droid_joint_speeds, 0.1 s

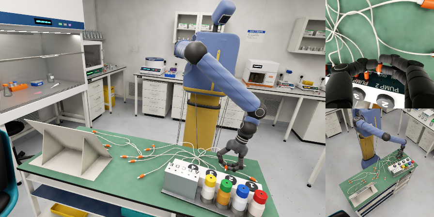R joints 95 -15 -127 79 -67 8 101, 701 204 57, 7 -23 -97, 13 97 -22, 4, tips 0 -16 159, 15 8 161, -15 14 161. Torso joints 921. Base. Camera 1572 50 718, -89 -25 -38, -29 95 6

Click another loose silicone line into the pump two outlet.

[0.08, 0.01, 0.02, -0.04, -0.02, 0.08, -0.07, 1.00, 0.000, 0.000, 0.000, 0.000, 0.000, 0.000, 0.000, 0.000, 0.000, -0.097, 0.000, 0.000, 0.00]
